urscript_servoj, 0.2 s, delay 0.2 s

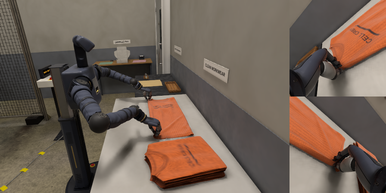R joints 63 61 -90 122 -161 62 -99, 512 -228 848, 16 0 -99, 99 1 16, 0, tips 16 41 125, 27 50 125, 5 53 126, -13 47 122, -28 49 110. L joints 22 76 -43 114 32 -43 54, 513 371 848, 16 0 -99, -99 1 -16, 0, tips 16 -32 124, 21 -47 125, 5 -47 125, -13 -47 122, -28 -49 110. Torso joints 680. Base. Camera 415 -1249 1499, 3 93 -36, 100 -6 -5
servoj([1.1021, 1.0703, -1.5722, 2.1309, -2.8088, 1.0800, -1.7347]) # right
rq_move(255) # right
set_thumb([0.016, 0.041, 0.125]) # right
set_index([0.027, 0.050, 0.125]) # right
set_middle([0.005, 0.053, 0.126]) # right
set_ring([-0.013, 0.047, 0.122]) # right
set_little([-0.028, 0.049, 0.110]) # right
servoj([0.3787, 1.3211, -0.7467, 1.9940, 0.5632, -0.7439, 0.9376]) # left
rq_move(255) # left
set_thumb([0.016, -0.032, 0.124]) # left
set_index([0.021, -0.047, 0.125]) # left
set_middle([0.005, -0.047, 0.125]) # left
set_ring([-0.013, -0.047, 0.122]) # left
set_little([-0.028, -0.049, 0.110]) # left
set_torso([0.680])
set_base([0.000, 0.000, 0.0000])

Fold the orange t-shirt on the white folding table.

servoj([1.1154, 1.0668, -1.5695, 2.1331, -2.7550, 1.0953, -1.7515]) # right
rq_move(168) # right
set_thumb([0.015, 0.020, 0.125]) # right
set_index([0.022, 0.070, 0.126]) # right
set_middle([0.004, 0.073, 0.125]) # right
set_ring([-0.013, 0.072, 0.122]) # right
set_little([-0.028, 0.075, 0.110]) # right
servoj([0.3997, 1.3176, -0.7531, 2.0011, 0.6128, -0.7897, 0.9083]) # left
rq_move(165) # left
set_thumb([0.015, -0.020, 0.124]) # left
set_index([0.021, -0.073, 0.125]) # left
set_middle([0.004, -0.071, 0.126]) # left
set_ring([-0.013, -0.072, 0.122]) # left
set_little([-0.028, -0.073, 0.110]) # left
